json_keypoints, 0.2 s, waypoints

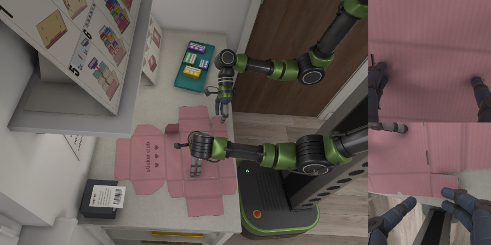R 437 -132 892, 1 31 -95, 0 -95 -31, 38, tips 0 -29 145, 12 26 146, -12 26 147. L 567 20 816, 1 1 -100, 0 -100 -1, 126, tips 0 75 145, 12 -74 147, -12 -73 146. Base. Camera 712 508 1823, -10 -55 -83, -99 8 7
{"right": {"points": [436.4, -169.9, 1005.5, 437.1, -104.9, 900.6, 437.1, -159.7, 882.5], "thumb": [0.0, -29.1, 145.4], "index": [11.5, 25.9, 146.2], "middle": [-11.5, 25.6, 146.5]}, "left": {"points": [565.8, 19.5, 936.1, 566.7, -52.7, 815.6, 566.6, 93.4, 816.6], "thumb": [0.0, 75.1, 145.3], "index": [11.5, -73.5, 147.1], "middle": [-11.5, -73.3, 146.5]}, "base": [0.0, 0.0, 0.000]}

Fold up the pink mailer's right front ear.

{"right": {"points": [437.0, -208.7, 975.5, 437.7, -138.2, 873.9, 437.7, -194.2, 852.7], "thumb": [0.0, -29.4, 145.6], "index": [11.5, 27.8, 146.2], "middle": [-11.5, 27.8, 146.8]}, "left": {"points": [565.1, 21.8, 924.6, 565.1, -46.3, 804.6, 564.7, 89.8, 804.6], "thumb": [0.0, 70.3, 146.5], "index": [11.5, -68.1, 148.6], "middle": [-11.5, -66.3, 148.8]}, "base": [0.0, -0.1, -0.001]}
